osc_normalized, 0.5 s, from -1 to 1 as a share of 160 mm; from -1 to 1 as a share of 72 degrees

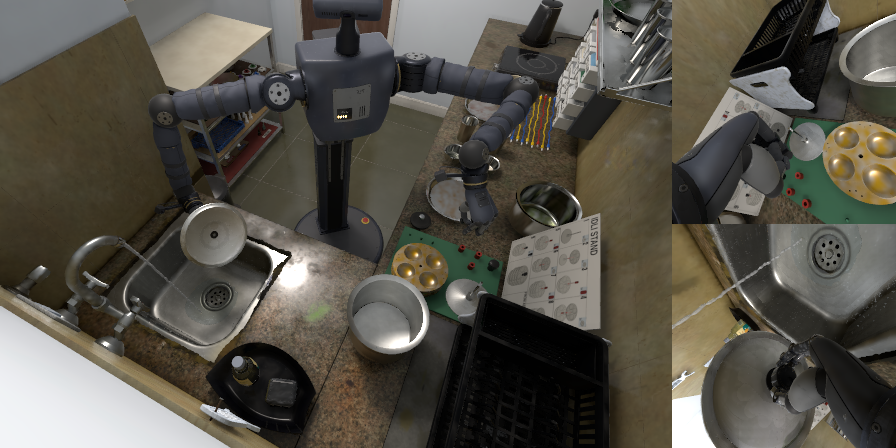R 311 -528 120, 76 45 47, 49 8 -87, 30, tips 15 27 124, 24 70 126, 6 74 125, -10 43 56, -22 42 51. L 585 208 244, 1 0 -100, -100 -9 0, 0, tips 21 -44 80, 17 -47 124, 6 -44 75, -10 -40 66, -22 -39 60. Base. Camera 1012 -303 1028, -56 16 -81, 26 96 1

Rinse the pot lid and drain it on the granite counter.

[0.310, 0.158, 0.041, 0.059, -0.005, -0.216, 0.67, 0.000, 0.000, 0.000, 0.000, 0.000, 0.000, 0.000, 0.000, 0.000, 0.000, 0.000, 0.000, 0.000, 0.000, 0.000, 0.000, 0.000, 0.000, 0.000, 0.000, 0.000, 1.00, 0.000, 0.000, 0.000, 0.000, 0.000, 0.000, 0.000, 0.000, 0.000, 0.000, 0.000, 0.000, 0.000, 0.000, 0.000, 0.000, 0.000, 0.000]
